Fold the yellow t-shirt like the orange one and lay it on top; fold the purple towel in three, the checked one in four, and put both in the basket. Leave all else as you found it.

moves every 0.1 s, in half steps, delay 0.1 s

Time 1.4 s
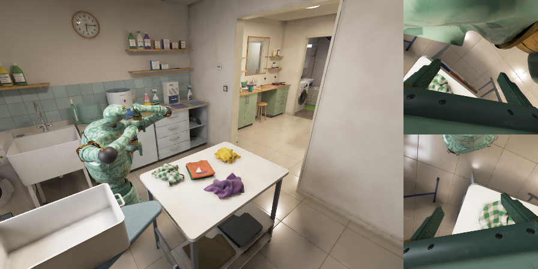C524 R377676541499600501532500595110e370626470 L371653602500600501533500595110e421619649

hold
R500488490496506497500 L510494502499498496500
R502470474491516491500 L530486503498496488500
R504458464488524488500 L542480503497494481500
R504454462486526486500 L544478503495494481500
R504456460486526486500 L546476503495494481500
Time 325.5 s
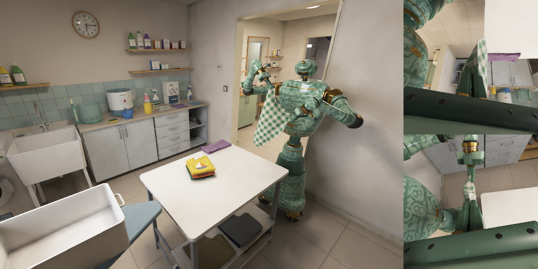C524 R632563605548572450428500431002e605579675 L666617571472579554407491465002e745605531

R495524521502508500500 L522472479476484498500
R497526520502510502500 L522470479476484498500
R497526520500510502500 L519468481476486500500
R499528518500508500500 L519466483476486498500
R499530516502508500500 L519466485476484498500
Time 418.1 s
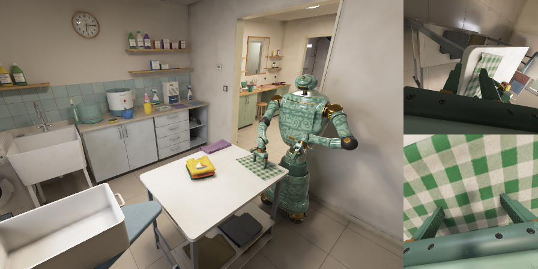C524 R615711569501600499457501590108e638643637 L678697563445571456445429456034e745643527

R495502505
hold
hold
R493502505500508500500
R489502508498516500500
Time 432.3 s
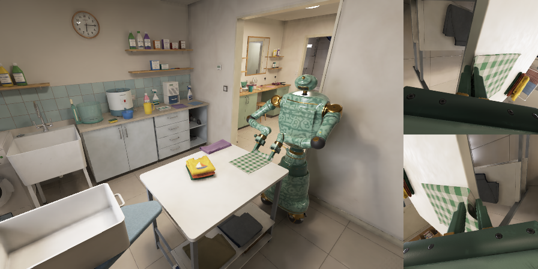C524 R618707622447575459559567546020e628662714 L643710588447574459442433454003e710654552

R507506505500500500495
R505506505
R506504503500500500495
R504504503
R504502503
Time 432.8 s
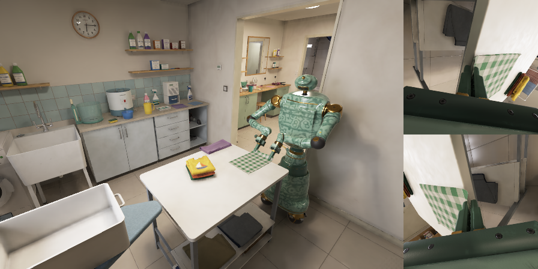C524 R620708623447575459559567546003e629662715 L643710588447574459442433454003e710654552

hold
R502500502
hold
hold
R499480496 L502482500
R497462493502500498500 L504466499503500496500
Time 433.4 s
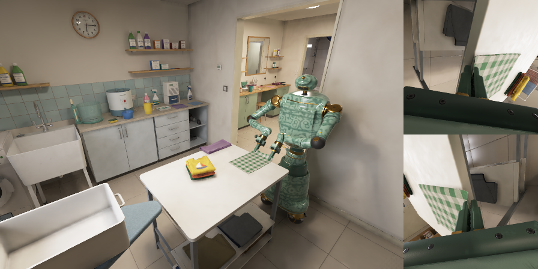C524 R620708624448575459559567546003e629662715 L643710588447574459442433454003e710654552

R497452491503500496500 L506456499
R497452491503500494500 L505456497503500496500
R502448488503500494500 L505450493505498495500e497476483
R506444487505500495500 L508444489505498493500e497470477
R506440485505500495500 L508440485505500493500e497470477
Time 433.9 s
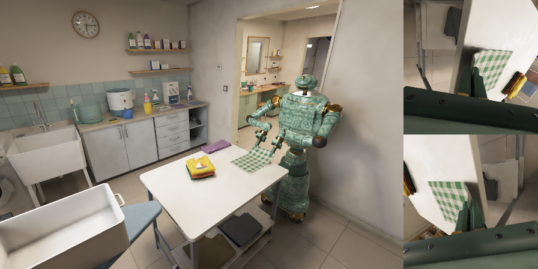C524 R620696621451577461561563548003e627661712 L644698587450578461439437452003e710650549

R508438485505500493500 L508440485505500493500e499470478
R508438485507500493500 L508440487505500493500e499468480
R508440485507500493500 L508440487505500495500e497464479
R508440485505500493500e477482450 L510442485505500493500
R509440483505500495500 L510442485505500493500
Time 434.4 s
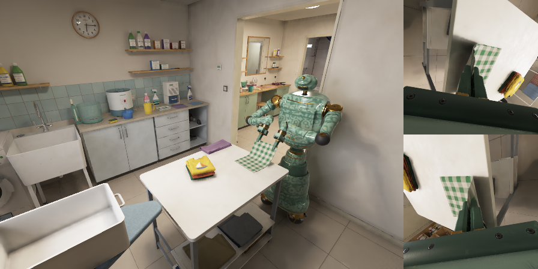C524 R621680618455582465565557551003e623660701 L646682583455582465436443449003e709641543

R513442484505500495500 L512442486505500493500
R517444484505500493500 L517444484505500493500
R519446485505500493500e455426452 L519446483505498493500
R519446485507500493500e448400457 L519448485505498493500
R517446484507500493500e456396461 L519448485505500493500
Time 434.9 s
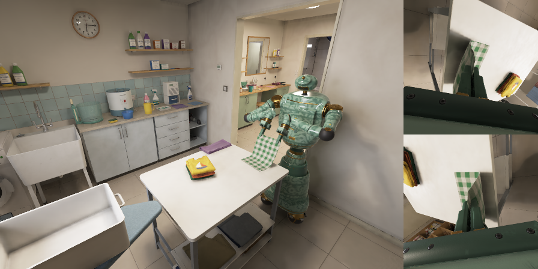C524 R625665613460586468567551553003e614649688 L650668579460586469432449446003e710630537

R519446485506500491500 L519446485505500493500
R521446485506500491500 L519446485505500493500
R519446485505500493500 L519446485505500495500
R518452487 L518454487503500496500
R520458491 L518460491
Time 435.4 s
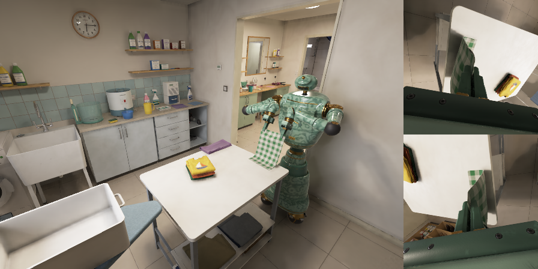C524 R630652609465590473570544556003e607626678 L655654575465590473430456444003e713617532

R517464493 L517464493
R517464493 L517464493
R518464491e502462476 L518464491e513476492
R517464493e503464478 L518464491
R517466497e502462486 L517468497
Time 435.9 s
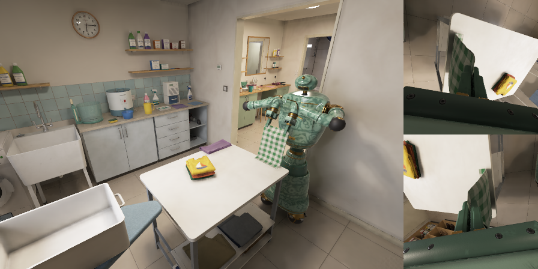C524 R634642607465590473570544556003e606614673 L659645573465590473430456444003e717609529

R516468501e504464488 L514470500
R516472502 L514472502
R514474502 L514474502
R508484501 L510482502
R504494501
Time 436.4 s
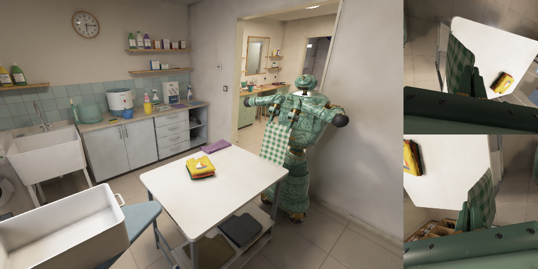C524 R637635607465590473570544556003e607605670 L662638572465590473430456444003e719602528

hold
hold
hold
hold
R502498502500502500500
